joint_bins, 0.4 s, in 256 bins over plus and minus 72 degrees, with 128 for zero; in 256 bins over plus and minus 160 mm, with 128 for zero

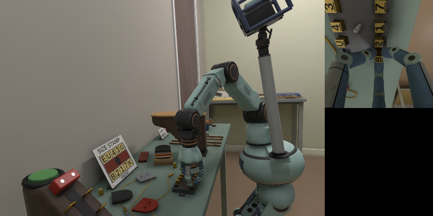R joints -61 40 78 -7 58 -81, 275 520 42, -1 1 -100, -83 56 1, 12, tips 0 -13 146, 12 7 146, -14 8 146. Torso joints 276. Base. Camera 130 1334 485, 28 -95 -17, -96 -27 -8

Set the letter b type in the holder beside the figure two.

128 129 129 128 127 128 0 128 126 130 130 130 130 126 129 129 128 128 128 128
